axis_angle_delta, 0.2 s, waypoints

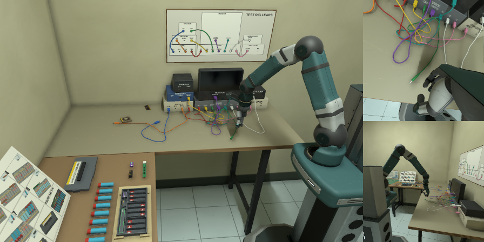R 299 -356 901, 28 54 -80, -37 -70 -61, 11, tips 17 28 107, 18 64 107, 7 43 75. Base. Camera 737 765 1633, -10 -85 -51, -99 11 2

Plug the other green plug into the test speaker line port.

position: 0.6 -0.6 -0.5; rotation: 0.30 0.28 -0.91 28.0; gripper: 1.2; thumb: -0.1 -0.5 -0.1; index: 0.0 -0.3 -0.1; middle: 0.0 0.0 -0.1
base: 0.0 0.0 0.0
